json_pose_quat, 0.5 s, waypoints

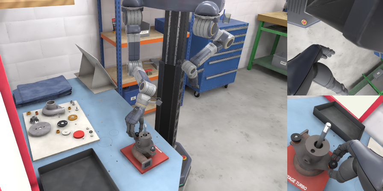R 483 25 99, 5 14 -99, 94 -35 0, 29, tips 15 25 124, 24 68 125, 6 68 126, -10 40 66, -22 39 59. L -148 186 189, -91 39 -14, -2 29 96, 96, tips 15 12 123, 21 -106 124, 4 -106 125, -13 -107 122, -28 -104 102. Base. Camera 1327 423 869, -79 -35 -50, -42 91 3
{"right": {"position": [0.483, 0.025, 0.099], "rotation": [0.041, -0.818, -0.571, -0.060], "gripper": 0.029, "thumb": [0.015, 0.025, 0.124], "index": [0.024, 0.068, 0.125], "middle": [0.006, 0.068, 0.126], "ring": [-0.010, 0.040, 0.066], "little": [-0.022, 0.039, 0.059]}, "left": {"position": [-0.148, 0.186, 0.189], "rotation": [0.429, 0.331, -0.678, -0.497], "gripper": 0.096, "thumb": [0.015, 0.012, 0.123], "index": [0.021, -0.106, 0.124], "middle": [0.004, -0.106, 0.125], "ring": [-0.013, -0.107, 0.122], "little": [-0.028, -0.104, 0.102]}, "base": [0.000, 0.000, 0.000]}

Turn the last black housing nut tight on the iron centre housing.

{"right": {"position": [0.483, 0.025, 0.097], "rotation": [0.041, -0.819, -0.570, -0.060], "gripper": 0.006, "thumb": [0.015, 0.028, 0.124], "index": [0.024, 0.060, 0.125], "middle": [0.006, 0.060, 0.125], "little": [-0.022, 0.040, 0.058]}}
